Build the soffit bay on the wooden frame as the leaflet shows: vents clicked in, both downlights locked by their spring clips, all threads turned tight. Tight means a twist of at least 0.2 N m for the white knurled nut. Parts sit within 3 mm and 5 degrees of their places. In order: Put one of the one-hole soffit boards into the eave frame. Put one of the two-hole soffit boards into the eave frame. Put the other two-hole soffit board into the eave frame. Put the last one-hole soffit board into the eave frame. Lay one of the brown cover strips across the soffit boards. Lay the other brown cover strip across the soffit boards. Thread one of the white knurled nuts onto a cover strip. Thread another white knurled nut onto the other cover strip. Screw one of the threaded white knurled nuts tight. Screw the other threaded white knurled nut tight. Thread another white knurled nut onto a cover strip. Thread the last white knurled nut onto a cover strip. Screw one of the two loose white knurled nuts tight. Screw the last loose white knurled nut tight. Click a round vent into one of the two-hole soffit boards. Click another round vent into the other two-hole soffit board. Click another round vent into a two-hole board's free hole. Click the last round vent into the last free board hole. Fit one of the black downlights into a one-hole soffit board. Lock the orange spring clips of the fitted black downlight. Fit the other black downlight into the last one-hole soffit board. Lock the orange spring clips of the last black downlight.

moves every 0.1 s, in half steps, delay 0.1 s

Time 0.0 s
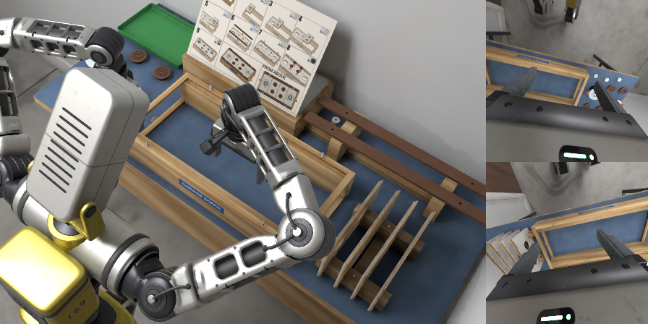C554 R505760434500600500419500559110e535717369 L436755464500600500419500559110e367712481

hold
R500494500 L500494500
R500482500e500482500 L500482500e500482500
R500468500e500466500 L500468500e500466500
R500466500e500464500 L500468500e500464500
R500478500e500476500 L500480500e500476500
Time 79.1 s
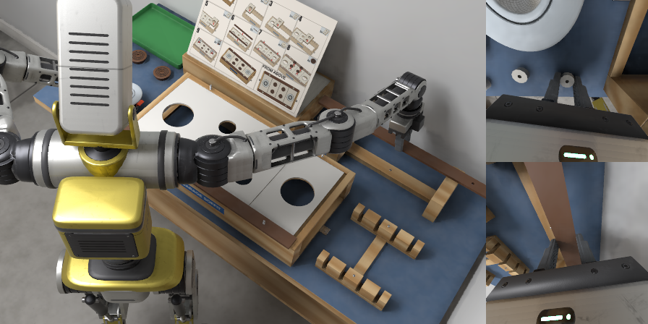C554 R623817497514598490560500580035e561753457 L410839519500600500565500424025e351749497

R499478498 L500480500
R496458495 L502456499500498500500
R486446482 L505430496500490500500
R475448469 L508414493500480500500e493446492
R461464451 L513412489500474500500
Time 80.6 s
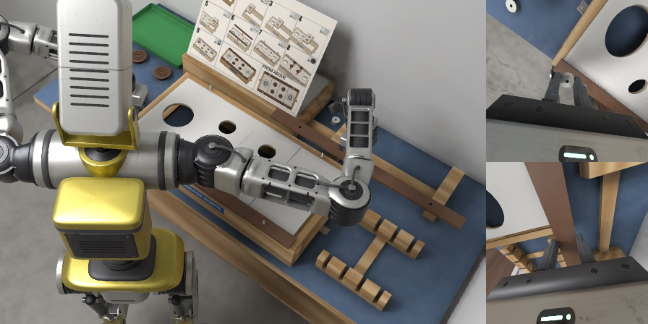C554 R580804475515598490561499580035e563749409 L435800497500600501599500485025e366723497

R411500563e514500557 L555488448500470500500
R413500562 L538498466499478498500
R413500562 L518508485
R413500562 L505512496
R413500562 L502510499498498501500
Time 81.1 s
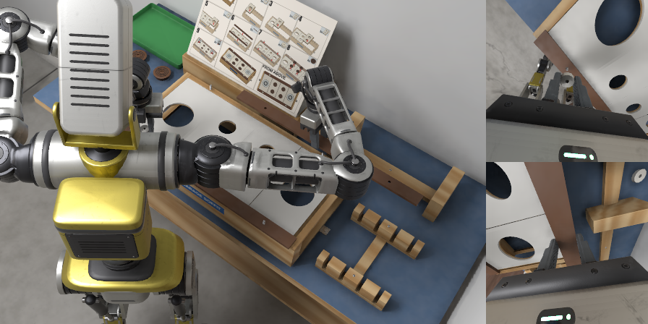C554 R557804492514598490560500580035e566749427 L443800489500600500600500501025e375722497

R414500559 L502506499
R412498560e492498589 L500502500500500500500
R413498562e486496591
R414500561e479494594
R419502557e472498588 L500502500
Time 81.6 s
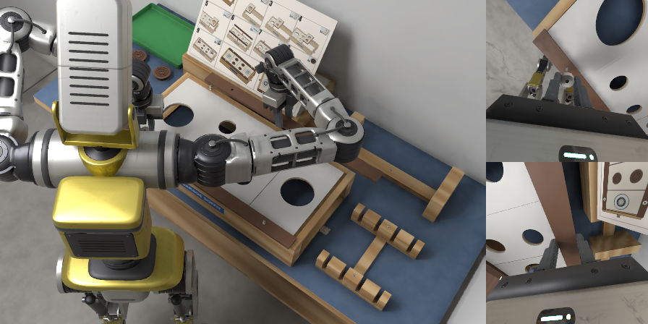C554 R533804508514598489560500580035e562749452 L443801489500600500600500502025e376721498

R426502553e470500578
R449508535e478502554
R476516516e490502523
R493516505
R499512503
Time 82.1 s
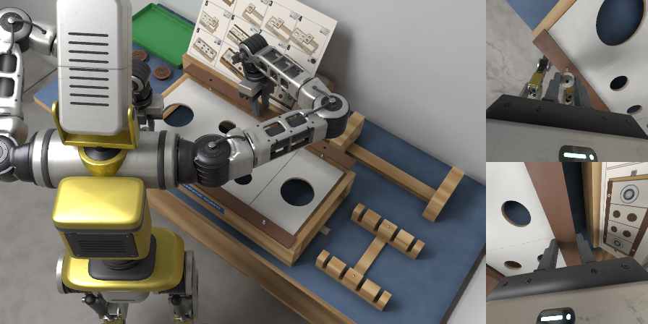C554 R522807516514598490560500580035e557749464 L443801489500600500600500501025e376722498

hold
R500502500
hold
R500500500
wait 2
R500500500
R499504498
R499508498
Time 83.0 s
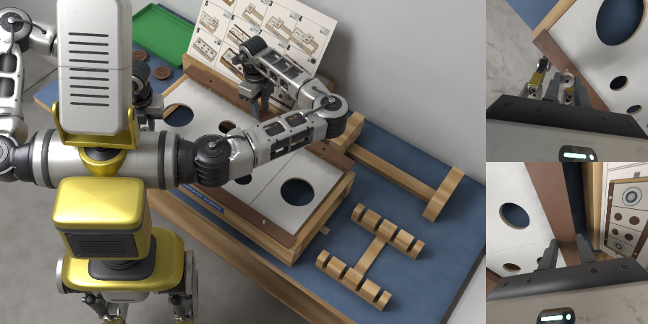C554 R521808516514598490560500580035e557749465 L443801489500600500600500501025e376722498

R499510498
R500510500
R500512500
R500512500
R500510500
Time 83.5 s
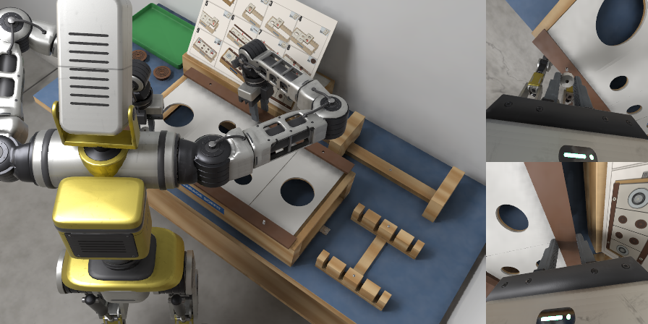C554 R521811516514598490560500580035e557750465 L443801489500600500600500501025e376722498

R500510500
R500510500
R500510500
R500508500
hold
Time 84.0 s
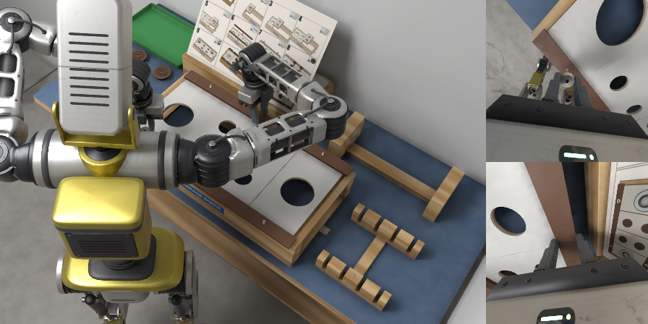C554 R521814516514598490560500580035e557751465 L443801489500600500600500501025e376722498

hold
hold
R500498500500500500521 L499518498
R500496500 L499534498
L500538500
R500494500 L500534500
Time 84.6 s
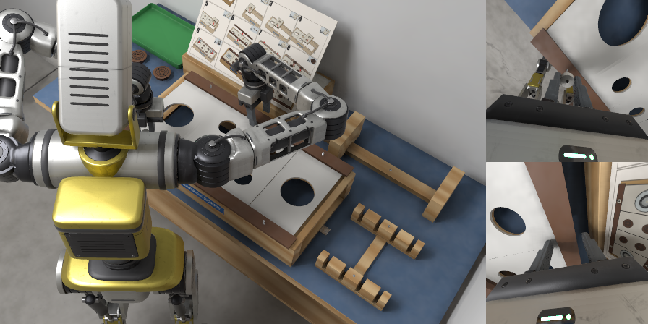C554 R521814516514598490560500580056e557751465 L443805489500600500600500502025e377725499

R500478500 L500526500
R502462499500502500500 L500516500
R513462495502514499500 L500508500
R525472492502526499500
R533484491503534501500 L500500500
